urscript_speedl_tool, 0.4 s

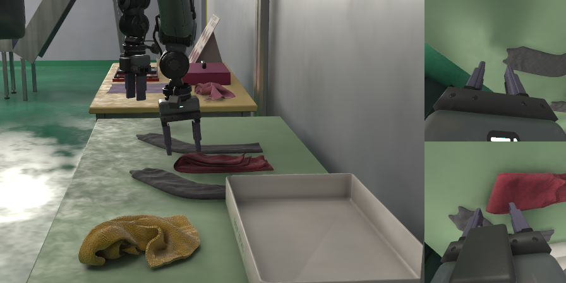R -70 406 1582, 9 100 1, 98 -9 15, 60. L -228 344 1973, 0 100 0, 64 0 -77, 44. Base. Camera 1260, 0 24 97, 100 0 0

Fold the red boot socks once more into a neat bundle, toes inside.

speedl(in_tool([0.013, -0.011, 0.086, -0.05, 0.02, -0.06]), a=5) # right
rq_move(91) # right
speedl(in_tool([0.000, 0.000, 0.000, 0.00, 0.00, 0.00]), a=5) # left
rq_move(135) # left
set_base([0.000, 0.000, 0.000])
